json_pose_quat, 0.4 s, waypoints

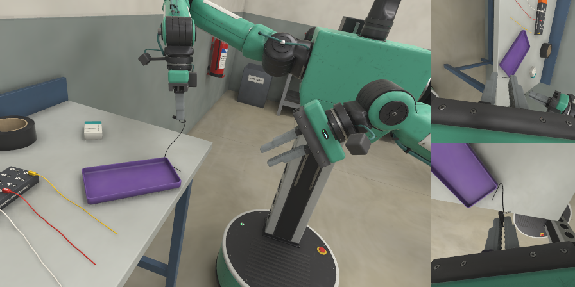R 369 -459 147, 10 17 -98, -94 -30 -15, 6. L 537 -206 194, 8 -74 -67, -13 -68 73, 20. Camera 1012 -226 447, -86 -16 -48, -27 95 17
{"right": {"position": [0.369, -0.459, 0.147], "rotation": [0.099, -0.807, 0.583, 0.011], "gripper": 0.006}, "left": {"position": [0.537, -0.206, 0.194], "rotation": [0.400, 0.913, -0.042, 0.063], "gripper": 0.020}}

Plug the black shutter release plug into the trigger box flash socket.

{"right": {"position": [0.416, -0.439, 0.158], "rotation": [0.132, -0.946, 0.294, -0.033], "gripper": 0.007}, "left": {"position": [0.509, -0.260, 0.187], "rotation": [0.532, 0.840, -0.054, 0.091]}}
